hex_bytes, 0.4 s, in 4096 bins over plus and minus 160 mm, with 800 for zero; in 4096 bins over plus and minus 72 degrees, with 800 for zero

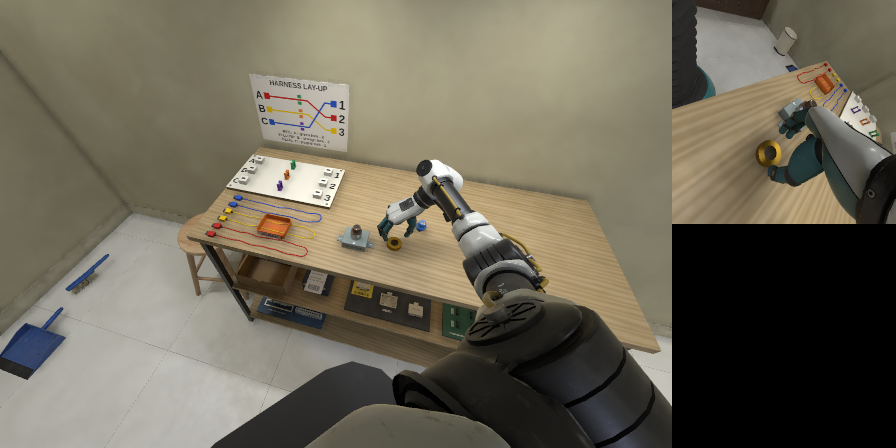R 190 660 533, 0 100 0, -99 0 -12, 53, tips 15 12 125, 23 81 126, 6 81 126, -10 40 66, -21 39 59. Base. Head -31 48. Camera 713, 0 75 66, 100 0 0

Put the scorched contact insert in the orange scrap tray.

7FF804746800800800708800800800800800800800800800800800800800800800800800800800800
